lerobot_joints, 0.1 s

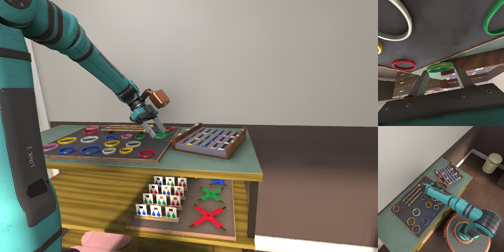R joints 17 -1 120 -40 81 123, 489 -277 64, -40 -55 -74, 81 -59 0, 61. Camera -340 -292 314, 95 -13 -27, -14 -99 -3
{"j1.pos": 16.7, "j2.pos": -1.0, "j3.pos": 119.7, "j4.pos": -40.2, "j5.pos": 80.8, "j6.pos": 123.0, "grip.pos": 56}

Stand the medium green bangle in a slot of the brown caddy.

{"j1.pos": 24.2, "j2.pos": -2.8, "j3.pos": 115.8, "j4.pos": -30.7, "j5.pos": 76.2, "j6.pos": 111.6, "grip.pos": 54}
